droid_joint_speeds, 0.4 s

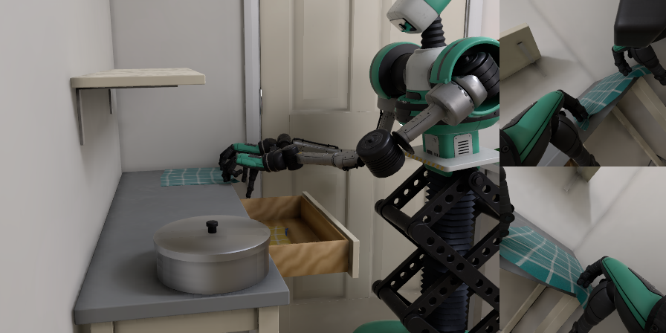R joints 7 14 11 101 1 -29 13, 595 -387 824, 59 -16 -79, 77 -20 61, 71, tips 6 -23 118, 21 62 126, 4 65 127, -10 42 60, -22 41 54. L joints 58 -1 -79 67 -24 -37 80, 600 -208 824, 55 -29 -79, -68 39 -62, 70, tips 10 22 118, 21 -62 126, 4 -64 127, -10 -40 66, -21 -39 60. Torso joints 234. Base. Camera 801 1386 1211, -16 -97 -21, -99 16 -2

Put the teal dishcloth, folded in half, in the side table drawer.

[-0.04, -0.04, 0.02, 0.02, -0.04, 0.06, 0.00, 0.30, 0.000, 0.000, 0.000, 0.000, 0.000, 0.000, 0.000, 0.000, 0.000, 0.000, 0.000, 0.000, 0.000, 0.000, 0.000, -0.03, 0.01, 0.01, 0.03, -0.09, 0.00, 0.05, 0.30, 0.000, 0.000, 0.000, 0.000, 0.000, 0.000, 0.000, 0.000, 0.000, 0.000, 0.000, 0.000, 0.000, 0.000, 0.000, 0.000, 0.000, 0.000, 0.000]
